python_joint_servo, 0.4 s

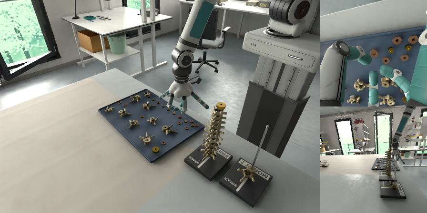R joints 15 46 112 0 22 -48, 512 -122 60, 0 0 -100, 84 54 0, 23, tips 0 -19 133, 113 -37 129, 11 16 133, -11 16 133, -113 -37 129. Torso joints 887. Base. Camera 1010 463 626, -45 -68 -59, -83 56 -2
arm.servo_j([0.266, 0.795, 1.958, 0.002, 0.391, -0.838])
arm.gripper.move(0.023)
arm.move_thumb(0.000, -0.019, 0.133)
arm.move_index(0.113, -0.037, 0.129)
arm.move_middle(0.011, 0.016, 0.133)
arm.move_ring(-0.011, 0.016, 0.133)
arm.move_little(-0.113, -0.037, 0.129)
torso.move(0.887)
base.move(0.000, 0.000, 0.000)

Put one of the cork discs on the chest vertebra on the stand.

arm.servo_j([0.263, 0.808, 1.952, 0.002, 0.385, -0.834])
arm.move_middle(0.012, 0.016, 0.133)
arm.move_ring(-0.012, 0.016, 0.133)
